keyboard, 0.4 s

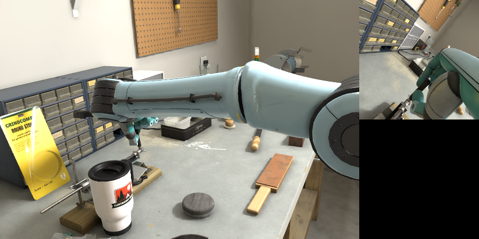R -136 314 783, 5 92 40, 12 -40 91, 2, tips 20 40 128, 22 66 130, 8 52 78, -12 50 70, -26 48 63. Camera 441, -2 33 94, 100 6 0

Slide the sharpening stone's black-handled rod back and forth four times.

> d2 w4 x2
